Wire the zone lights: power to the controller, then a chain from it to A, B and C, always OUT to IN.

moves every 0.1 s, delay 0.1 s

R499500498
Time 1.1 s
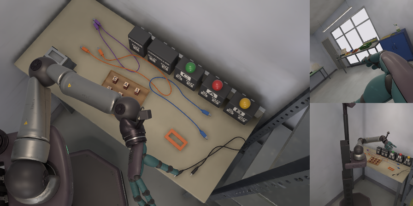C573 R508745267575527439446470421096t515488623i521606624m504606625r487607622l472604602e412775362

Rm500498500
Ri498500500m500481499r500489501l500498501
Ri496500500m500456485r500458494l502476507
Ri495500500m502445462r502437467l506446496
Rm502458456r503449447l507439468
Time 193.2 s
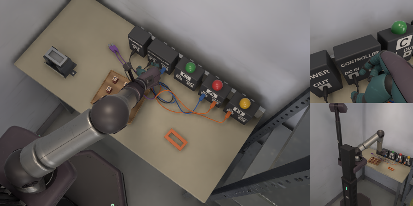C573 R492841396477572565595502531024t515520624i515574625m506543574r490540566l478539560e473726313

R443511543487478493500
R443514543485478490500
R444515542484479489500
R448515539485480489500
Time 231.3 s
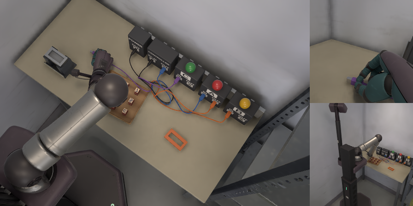C573 R438859414464578551545466583000t515540622i517552623m506544570r490540562l479539556e470750337

R503506505498500501500t500494502i498513504
R504506507497500501500i497514504m500500502r500500502l500500502
R504506508496500502500i497513503
R503504508494500503500i498507501
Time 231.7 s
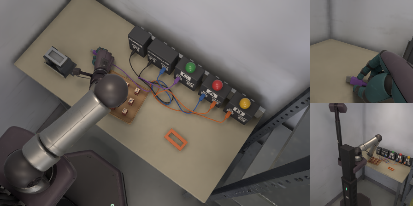C573 R440860416464578551545467583006t515533624i515565627m506544573r490540566l479539559e470750337

R503501506492500504500i499501500
R503500506490500505500t498498500i500497499
R504501507487500507500t497498500i501494499
R504501507485500508500i501494499
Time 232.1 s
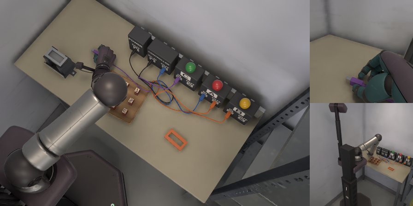C573 R440861418460581543546477586006t517534624i515566626m506544574r490540566l479539560e470749338

R504501507485500508500
R504501506487500507500t496499501
R504500505490500505500
R504500504493500504500t498504500i501494500
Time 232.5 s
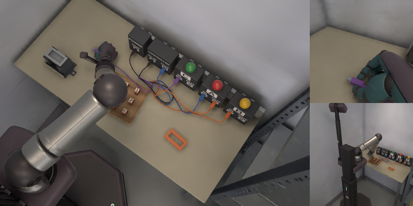C573 R441861420452583530547495588006t516531625i516561626m506544574r490540566l479539560e470746336

R502501503496500502500t499507499
R502500502t499508499i500493500
Rt499505498i500496498
R500499500t500509497i501492496m500500498r500500498l500500498
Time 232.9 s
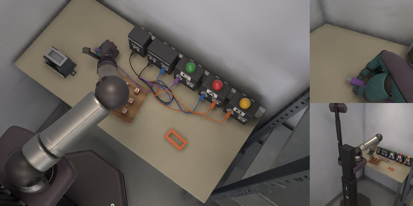C573 R442861421450583526547500588002t516533625i516558627m506544574r490540566l479539560e471747335

R500498500t500514495i502488494m500500497r500500497l501500497
R499496499t500510497i501491497m500500497
R499491499t500506498i501494498m500500497r500500497l501501497
R499487499m500500497r500500497
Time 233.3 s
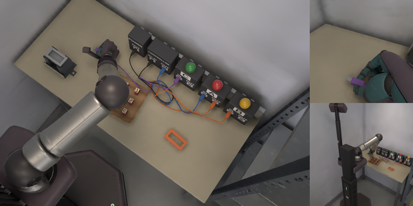C573 R442861421450583526547500588001t515534624i516558626m506544571r491540563l479539557e471747335

R500482499t501506499m500500497l500500498
R500478499m500500497r499501498l500500498
R500478499
R500479499
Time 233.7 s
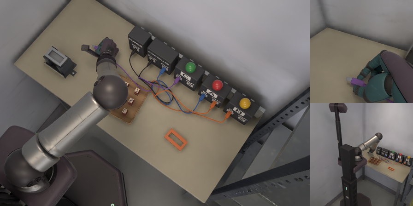C573 R442855421451583527547500588002t515534625i516558625m506544568r490541560l479540554e470743333

R500485499
R500489499
hold
hold
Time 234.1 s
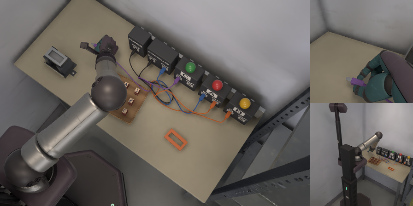C573 R442850421451583526547500588002t515534625i516558625m506544567r490541560l479540554e470739331

hold
hold
R499502501499500498500
R499506502498501497500
R498511504497502495500
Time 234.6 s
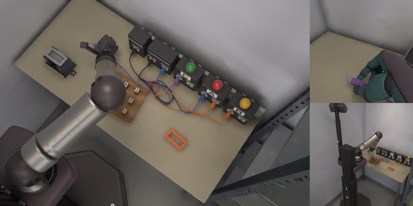C573 R442851421451583526547500588002t515534625i516558625m506544567r490541560l479540554e470738331

R498515505497502494500
R498517505497502493500t502507498i501495499
R499518504497502494500
R499516502
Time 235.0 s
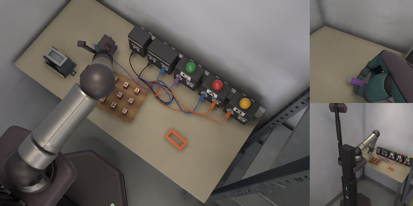C573 R442856423457587524549500587002t515534625i516558626m506544567r490541560l479540554e462737339

R499513500
R500509499i501493498
R500506499t501504499i501495498
Rt500501500i500498500
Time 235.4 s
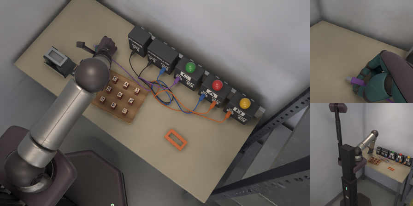C573 R442860424459588523550500587002t516535625i516559626m506544567r490541560l479540554e458738344

Rt500499500i500501500
Rt500497500i500503500
Rt500495500i499505500
Rt500491499i499510499m500500502r500500502l500500502
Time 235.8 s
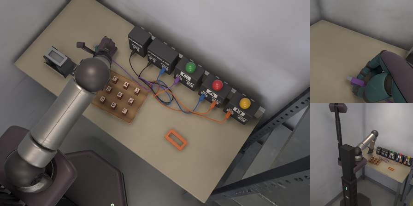C573 R442861424459588523550500587005t516532625i516560626m506544567r490541560l479540554e458739345

Rt500494499i499507499m500501504r500498503
Rt500497500r500498503
Ri499500500m500501503r500499503l500500502
Ri500499500m500500502
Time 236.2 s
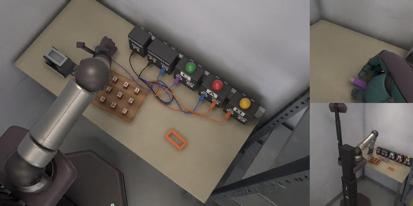C573 R442861424459588523550500587016t515525625i515568625m506545571r490539563l478540556e458739345

Rl500500502
Rm500500502r500501502
R500498498l500500501
R500494497m500500501l501500501
R500489495m500499501
R499482492
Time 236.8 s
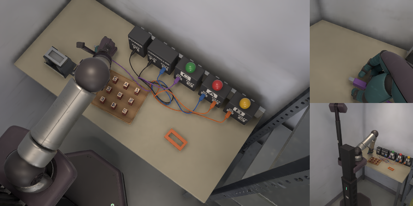C573 R442860423459588523550500587015t515526625i515568625m507544573r490540566l478540559e458739345

R498477490l500499501
R498477490
R499480492
R499487494
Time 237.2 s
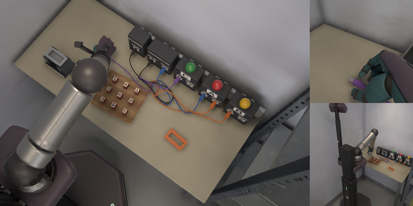C573 R441854421460588523550500587015t515526625i515568625m507544574r490540566l478539560e457733342

R500493497
hold
hold
hold
R503503503496501503500t500506499i500496500
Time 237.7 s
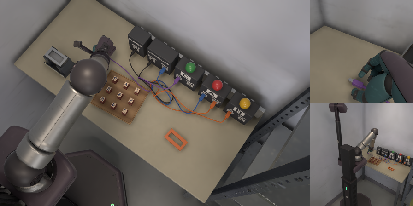C573 R441851420459588523550500587015t515526625i515568625m507544574r490540566l478539560e457730340

R506507507491503506500
R509511510487504508500t500506500i500496500
R511512512485505510500i500496500
R511512511485505510500t500502499i500497499
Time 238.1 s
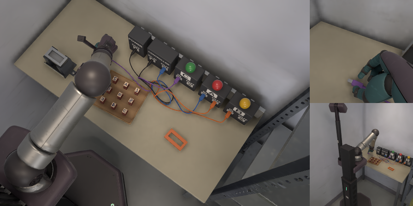C573 R443854422455588516552512584007t516532624i515564625m507544574r490540566l478539560e459733340

R510511511485505510500t499501500i500498500
R507511507488504508500t500504499i501497499
R504510504491502506500t500507498i501493498m500500498r500500497l501501498
R501509500t500499500i500501500m500500501r501500500l501500500
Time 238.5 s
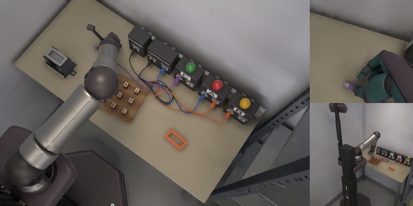C573 R445858425446584505554530578002t515535624i516560625m507544574r490540566l478539560e464741340

R500507499499500501500t500501500i500499500m499500500r500500499
R498506496t500504499i500497499m500500498r500500498l500500499
R496505494t500508498i501492498l500500497
R494505492m500500497r500500497
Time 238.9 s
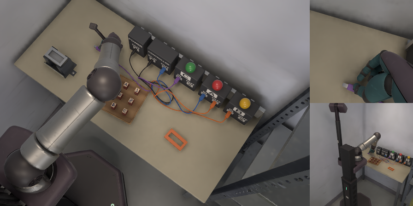C573 R446859426444583503554533578000t517537623i516556623m506544572r490540564l479539558e465744340

R493505492501500499500m500500497r500500497l501500498
R493506491502500498500t497492503i499508503m500500502r500500502l500500502
R492506490504500496500t496490503m500499503r500500502
R492506489507500494500t494488503
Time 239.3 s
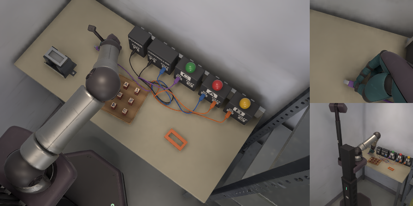C573 R445859424445584505554531578000t519540623i516556625m507543571r490540563l479539557e465743340

R491506489509500493500t492490502m500500502r500500502l500500502
R493502491512500491500
R493501491514500490500t499502500
R493501490514500490500t502505499i499501500r500500501e470488519
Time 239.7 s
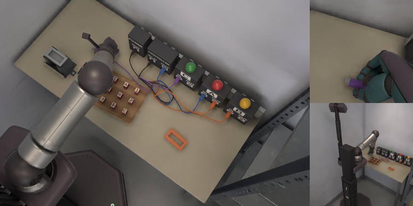C573 R443861422452587513556519580009t512527625i516560626m507543574r490540565l479539560e460739342

R494501490513500491500t503505499i499501500e473492518
R496500491510500493500e479496514
R497500492507500495500t501507500i500499500
Rt501504499i501496499
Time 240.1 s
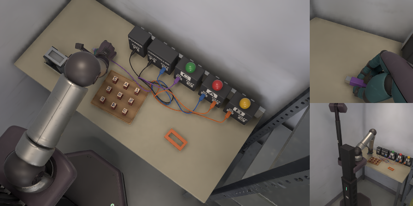C573 R441861420460588525557503582006t515532625i515561626m507543574r490540566l479539560e452735348

R498500496t501507498i502491498m500500498r500501498l500500498
R499499497t500510496i502486495m500500497r500500497l501500497
Rt500507498i501491497m500500497
R499497498t500506498i501493498m500500497r500500497l501501497
